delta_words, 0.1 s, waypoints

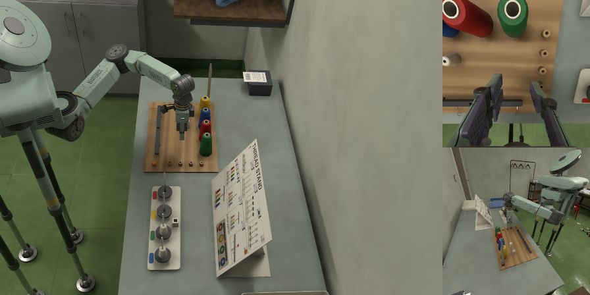R -61 1245 1185, 0 100 -1, 6 -1 -100, 42. Base. Camera 2187, 6 74 66, 100 -8 0

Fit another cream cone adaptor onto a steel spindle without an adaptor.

R right 7 down 24 away 79 tipleft 1 B500500500
